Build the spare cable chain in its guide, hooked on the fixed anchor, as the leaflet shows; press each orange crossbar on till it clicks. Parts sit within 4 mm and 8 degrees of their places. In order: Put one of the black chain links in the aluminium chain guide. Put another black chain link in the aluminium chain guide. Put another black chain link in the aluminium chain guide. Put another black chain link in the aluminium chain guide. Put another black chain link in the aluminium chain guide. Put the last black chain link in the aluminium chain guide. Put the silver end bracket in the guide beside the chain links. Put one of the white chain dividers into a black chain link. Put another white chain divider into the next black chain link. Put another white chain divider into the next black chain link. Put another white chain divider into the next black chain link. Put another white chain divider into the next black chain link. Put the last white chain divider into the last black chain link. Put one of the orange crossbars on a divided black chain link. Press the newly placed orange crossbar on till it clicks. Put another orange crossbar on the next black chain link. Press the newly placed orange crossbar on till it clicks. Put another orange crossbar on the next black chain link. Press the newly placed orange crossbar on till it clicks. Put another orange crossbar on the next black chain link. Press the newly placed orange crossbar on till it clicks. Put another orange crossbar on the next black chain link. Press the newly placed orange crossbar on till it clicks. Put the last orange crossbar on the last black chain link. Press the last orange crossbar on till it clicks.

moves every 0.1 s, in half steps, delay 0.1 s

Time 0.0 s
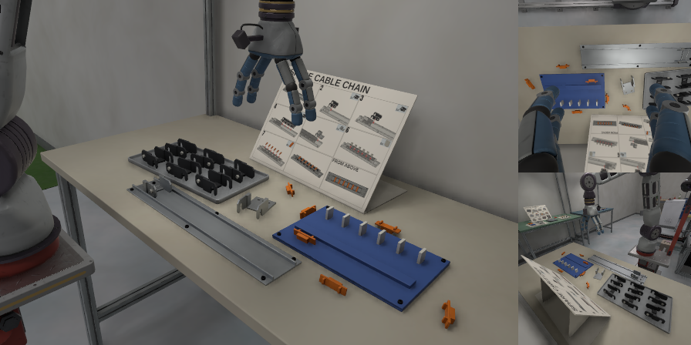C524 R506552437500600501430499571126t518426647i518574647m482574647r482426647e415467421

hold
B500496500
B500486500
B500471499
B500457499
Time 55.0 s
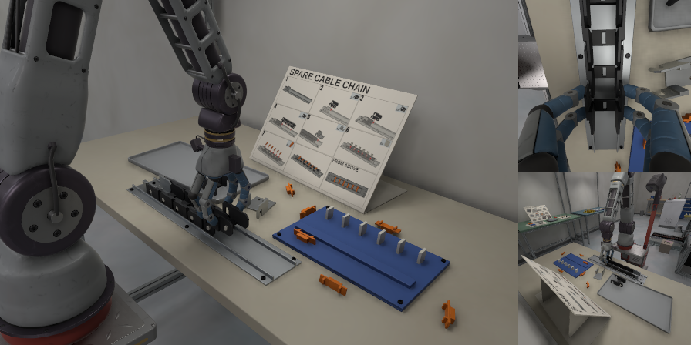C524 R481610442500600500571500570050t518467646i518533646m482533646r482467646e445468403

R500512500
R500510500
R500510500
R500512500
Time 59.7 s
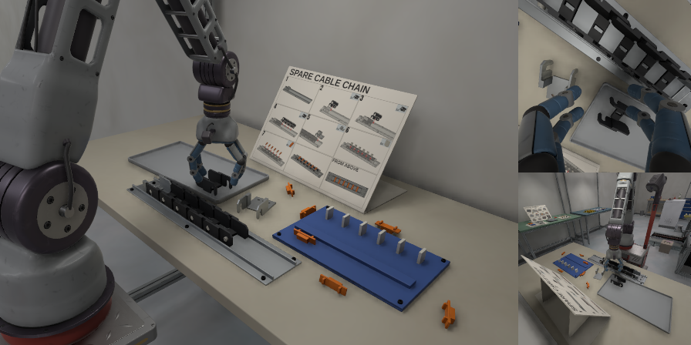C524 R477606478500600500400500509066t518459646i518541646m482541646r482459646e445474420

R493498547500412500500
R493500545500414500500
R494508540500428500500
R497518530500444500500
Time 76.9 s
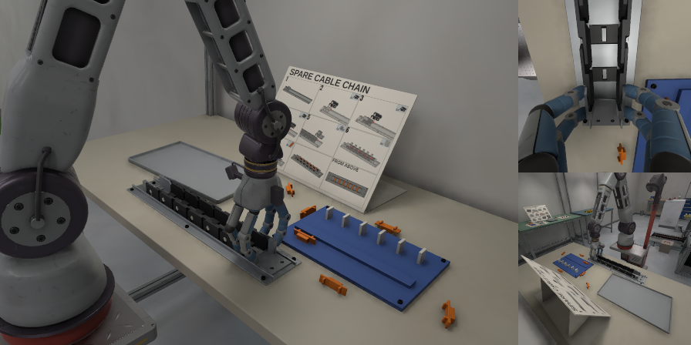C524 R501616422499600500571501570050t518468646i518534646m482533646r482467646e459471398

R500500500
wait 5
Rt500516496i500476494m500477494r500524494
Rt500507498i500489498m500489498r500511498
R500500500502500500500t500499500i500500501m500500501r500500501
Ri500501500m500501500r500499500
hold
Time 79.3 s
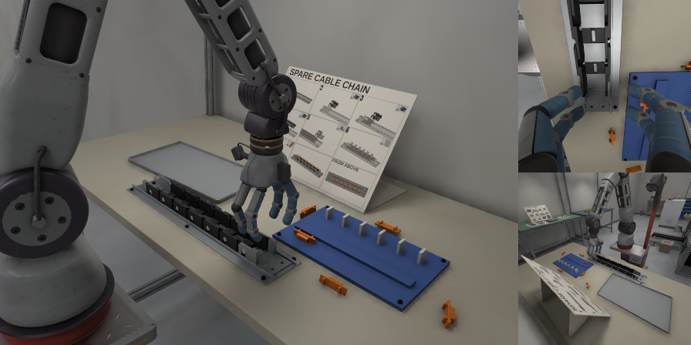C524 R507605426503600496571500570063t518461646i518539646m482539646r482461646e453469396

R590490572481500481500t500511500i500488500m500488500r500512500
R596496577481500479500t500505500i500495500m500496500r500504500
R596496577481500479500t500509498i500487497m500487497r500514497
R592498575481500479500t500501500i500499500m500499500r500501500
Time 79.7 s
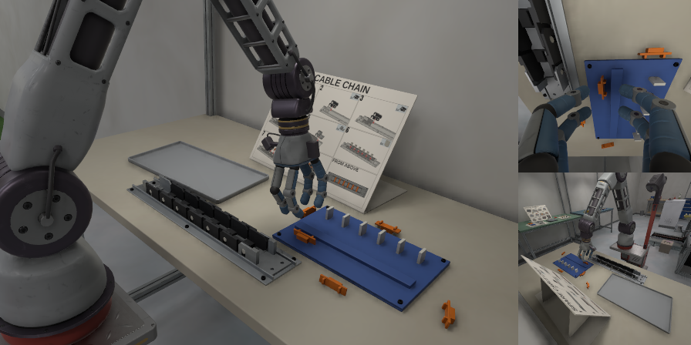C524 R526603441516597483571501570041t518472646i518529646m482529646r482471647e461475408

R586502572481500479500t500503501i500497501m500497501r500503501
R568512557484500483500t500506499i500492499m500492499r500508499
R547526537490500488500t500500501i500501501m500501501r500499501
R524530518t501500500i500500501m500500501r500499500
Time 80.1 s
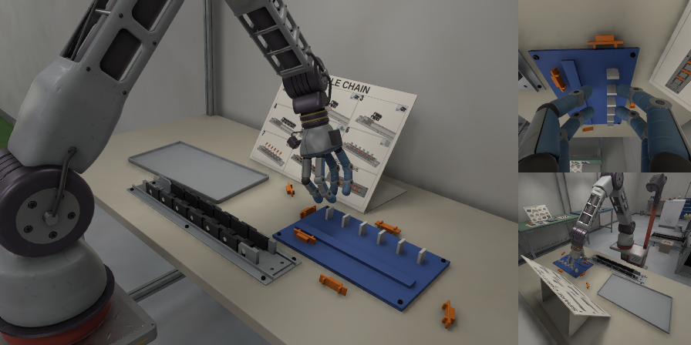C524 R542605454527592471572501570028t518478646i518522646m482522646r482478646e470485422

R509526507t500498501i500503501m500503501r500497501
R502514500500498498500
R500508500
hold
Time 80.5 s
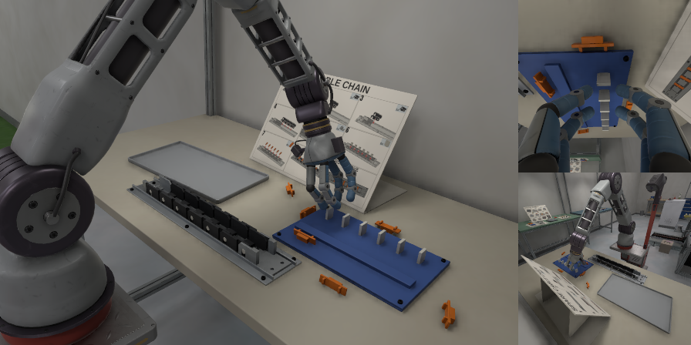C524 R544609455530591470571500570032t518476647i518524647m482524646r482476647e473489426

hold
R500508498
R500516498
R500522498
R500518500t500502500i500498500m500499500r500502500
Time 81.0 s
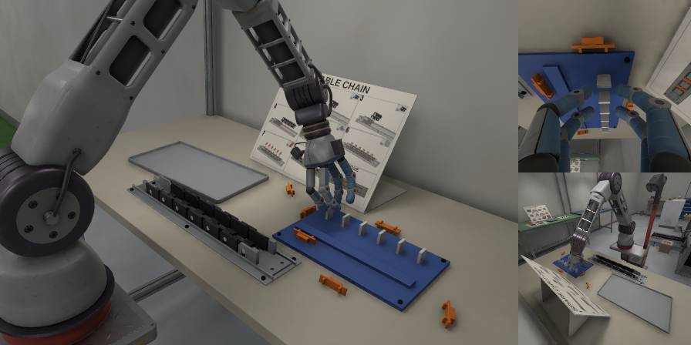C524 R544611455530591470571500570032t518476647i518524647m482524646r482476647e474490426

R500514500t500505500i500495500m500495500r500505500
R500508500t500505500r500505500
Rt500505500i500495500m500495500r500505500
Rt500505500i500495500m500495500r500505500
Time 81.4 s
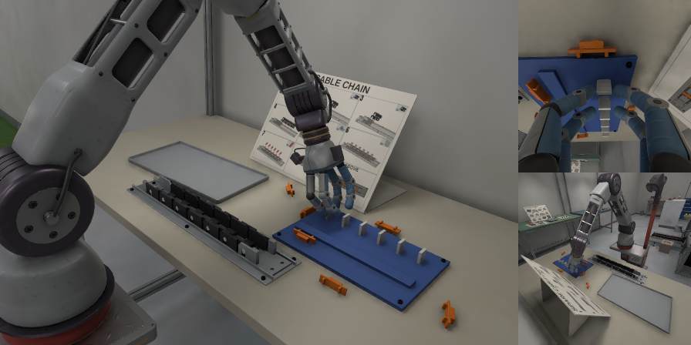C524 R544614455530591470571500570025t518480647i518520647m482521646r482480647e475491427

Rt500504500i500495500m500495500r500505500
Rt500506498i500492497m500492497r500508497
Rt500515493i500477490m500480491r500521490
R500494500t500521489i500470484m500474486r500527485
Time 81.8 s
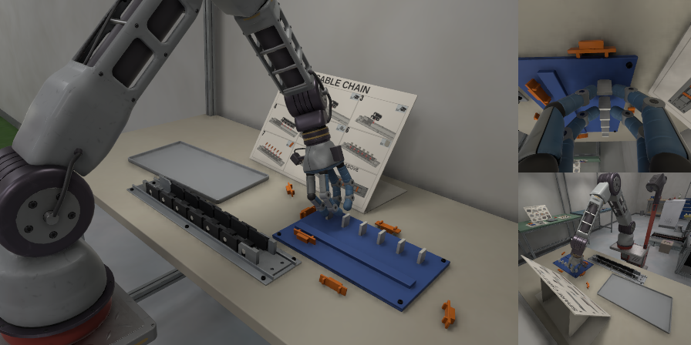C524 R544614455530591470571500570019t518483647i518518647m482515646r482486646e475491427

R500484500500502500500t500518491i500474487m500483491r500518491
R496466499t500517493i500474488m500487494r500513494
R488452502502506500500i500475489m500488495r500512495
R461448506506518501500t500516494i500476490r500511495
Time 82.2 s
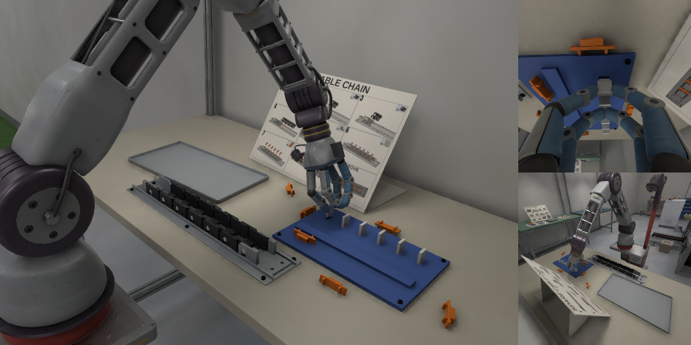C524 R544611455529591470572500570016t518485646i518517646m482506642r482495642e474490426

R431458512510530503500i500477490m500489495
R398476517512544504500t500514494i500479491m500491496r500509496
R377492522511556506500t500513495i500481493m500493497r500507497
R367502526509562505500t500511496i500483494m500495498r500505498
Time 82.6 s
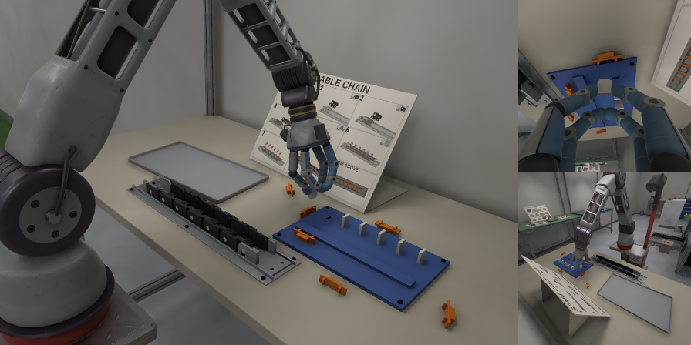C524 R530602457522593470584497554016t518485646i518517646m482506643r482495642e466483423

R365502526507562505500t500510496i500484494m500496498r500504498
R362502528505562507500i500485495m500497499r500503499
R362502528505562507500t500509496i500487495m500498499r500501499
R364502530501564506500t500508497i500488496m500499500r500501500
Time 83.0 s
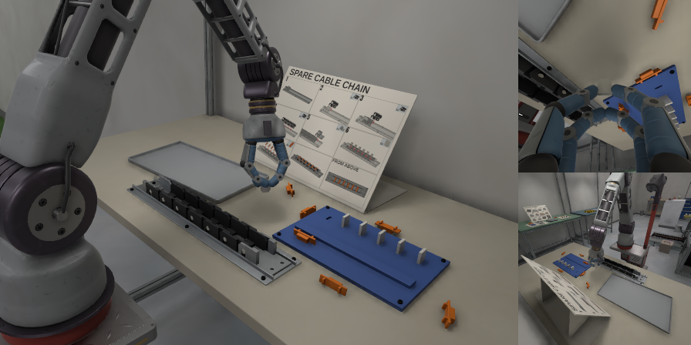C524 R502602463506595469599498513017t518484647i518517646m482507643r482494643e456480424

R364500530497564508500r500501500
R364502532495564507500
R363500534493562507500i500487495m500498499r500502499
R367500535491560507500
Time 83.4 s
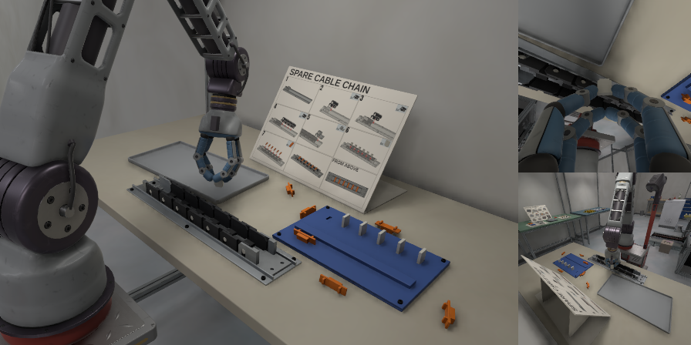C524 R473602469488594469595501468017t518484647i518517647m482507644r482493644e448478426

R376504532489558506500i500488496m500499499r500501499
R401514525489546506500
R430526520493532505500
R464530513495518503500m500498499r500502499
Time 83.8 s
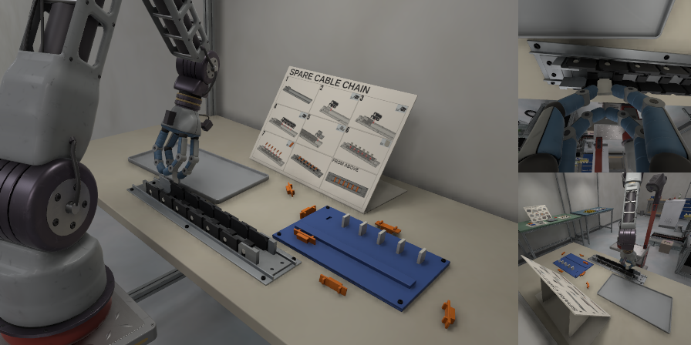C524 R447603475474592470576500435017t518484647i518517647m482507643r482493643e441479430

R485524504t500509497i500486495m500497499r500503499
R500514500
hold
hold
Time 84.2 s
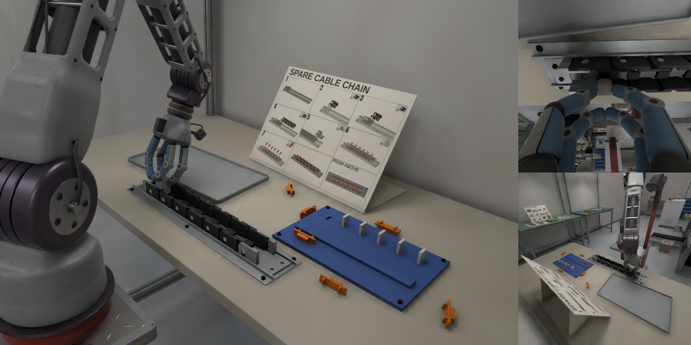C524 R442608477470590470570499429017t518484647i518517647m482507643r482494643e441481434

hold
R500502502t500508497i500488496m500499500r500501500
R500508502502500500500i500489496
R500512502r500501500
R500512500m500499500r500501500
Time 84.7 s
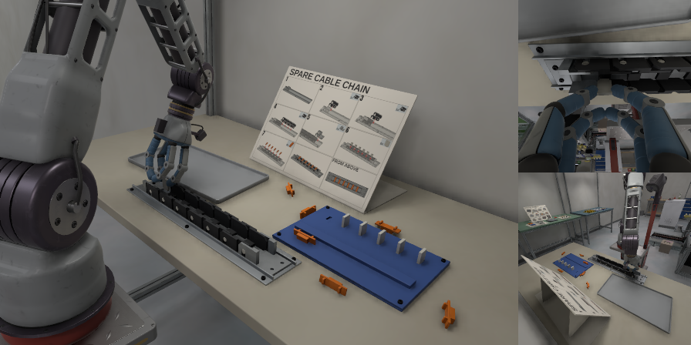C524 R443609477470591470570500429017t518484647i518517647m482508644r482493643e441481435

R500510500t500507498i500490497m500500499r500500499
R500510500m500501500r500499500
R500512500
R500512500
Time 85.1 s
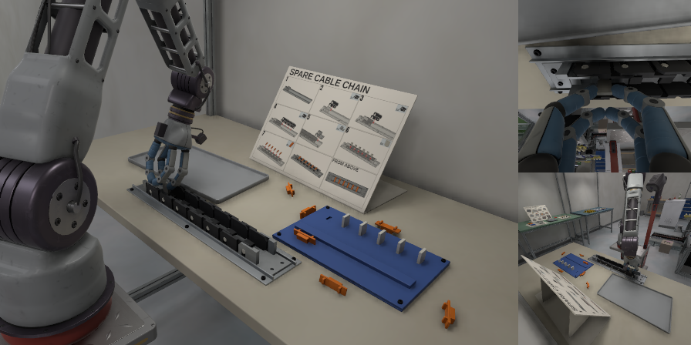C524 R443611477470591471570500429018t518484647i518517647m482508643r482493643e442482436

R500512500
R500512500i500491497
R500510500t500506498
Rm500501501r500499501
